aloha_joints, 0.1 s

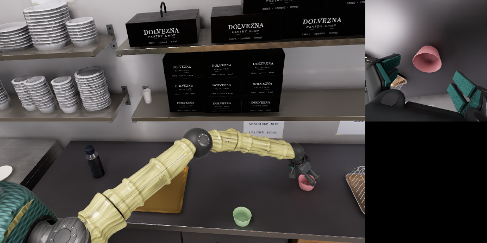R joints 101 34 -51 48 60 -36 -21, 724 -1066 94, 27 -41 -87, 83 56 0, 112. Torso joints 751. Camera -302 -681 1110, 82 17 -55, 14 -99 -9
[1.760, 0.600, -0.882, 0.837, 1.051, -0.624, -0.362, 1.00, 0.751]

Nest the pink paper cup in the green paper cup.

[1.762, 0.596, -0.885, 0.840, 1.049, -0.624, -0.359, 1.00, 0.751]
